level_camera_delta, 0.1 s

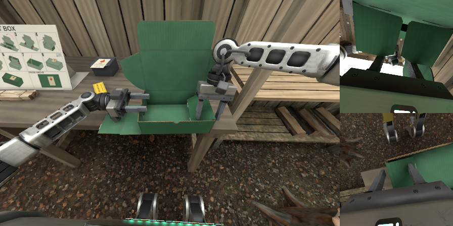R 139 318 268, -6 95 -30, -100 -6 3, 61. L -95 295 316, 100 0 -2, 2 -1 100, 57. Base. Head 3 48. Camera 1207, 0 75 66, 100 0 0

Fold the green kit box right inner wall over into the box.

R505523500494494481489 L500504501499500500501 B500500500
